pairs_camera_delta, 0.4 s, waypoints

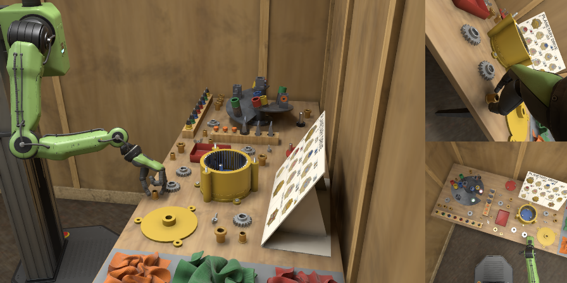R -195 171 1395, 7 99 8, 99 -8 9, 16, tips 15 25 124, 15 69 125, 6 44 74, -10 40 65. Base. Camera 782, -2 -90 -44

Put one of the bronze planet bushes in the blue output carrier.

position x=+0 y=-1 z=+0 rotation rx=+0.0 ry=-0.4 rz=-0.2 grip=-7 thumb thumb_x=+0 thumb_y=+4 thumb_z=+0 index index_x=+0 index_y=-4 index_z=+0 middle middle_x=+0 middle_y=+0 middle_z=-1 ring ring_x=+0 ring_y=+0 ring_z=-1 | base forward=+0 left=+0 turn_left=+0.0
